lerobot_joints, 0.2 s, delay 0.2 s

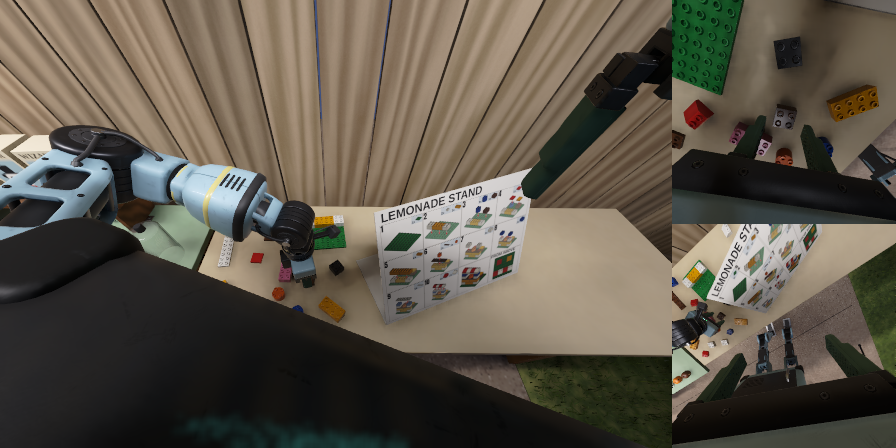R joints 128 33 -63 112 -58 116 -89, 337 -142 1252, 0 0 -100, 0 -100 0, 110. L joints 101 45 -112 121 -110 70 26, 364 190 831, 0 0 -100, -81 -58 0, 50. Torso joints 465. Base. Head 20 52. Camera 147 26 1376, 58 21 -79, 34 -94 0
{"right_j1.pos": 128.2, "right_j2.pos": 33.3, "right_j3.pos": -63.5, "right_j4.pos": 112.4, "right_j5.pos": -57.9, "right_j6.pos": 115.7, "right_j7.pos": -89.3, "right_grip.pos": 100, "left_j1.pos": 100.6, "left_j2.pos": 45.0, "left_j3.pos": -112.1, "left_j4.pos": 121.2, "left_j5.pos": -110.4, "left_j6.pos": 69.6, "left_j7.pos": 26.5, "left_grip.pos": 45, "t1.pos": 464.7, "forward.pos": 0.0, "left.pos": 0.0, "turn_left.pos": 0.0, "pan.pos": 20.1, "tilt.pos": 51.9}

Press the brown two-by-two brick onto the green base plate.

{"right_j1.pos": 128.1, "right_j2.pos": 33.3, "right_j3.pos": -63.5, "right_j4.pos": 112.5, "right_j5.pos": -58.0, "right_j6.pos": 115.7, "right_j7.pos": -89.4, "right_grip.pos": 100, "left_j1.pos": 97.8, "left_j2.pos": 43.2, "left_j3.pos": -114.2, "left_j4.pos": 117.9, "left_j5.pos": -113.5, "left_j6.pos": 66.5, "left_j7.pos": 27.6, "left_grip.pos": 45, "t1.pos": 465.3, "forward.pos": 0.1, "left.pos": 0.1, "turn_left.pos": 0.0, "pan.pos": 20.1, "tilt.pos": 51.9}
